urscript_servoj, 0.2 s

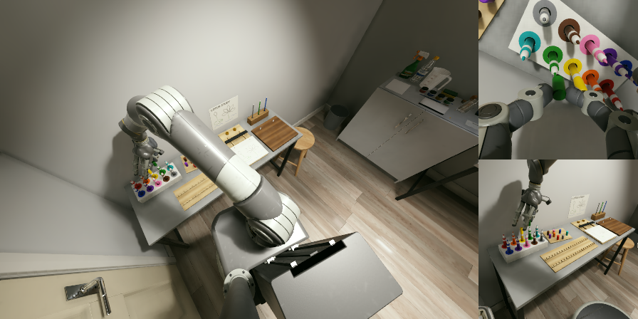R joints -31 53 2 78 -5 51 -122, 627 388 933, 3 16 -99, -70 71 9, 12, tips 0 -18 176, 30 95 176, 0 18 177, -30 97 176. Torso joints 848. Base. Camera 4 129 1703, 48 -21 -85, -40 -92 0
servoj([-0.5355, 0.9286, 0.0275, 1.3553, -0.0905, 0.8825, -2.1217])
rq_move(235)
set_thumb([0.000, -0.018, 0.176])
set_index([0.030, 0.095, 0.176])
set_middle([0.000, 0.018, 0.177])
set_ring([-0.030, 0.097, 0.176])
set_torso([0.848])
set_base([0.000, 0.000, 0.0000])

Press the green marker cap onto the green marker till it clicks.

servoj([-0.5430, 0.9326, 0.0203, 1.3569, -0.0939, 0.8717, -2.1122])
rq_move(255)
set_thumb([0.000, -0.001, 0.168])
set_middle([0.000, -0.008, 0.166])
set_base([0.000, 0.000, -0.0002])
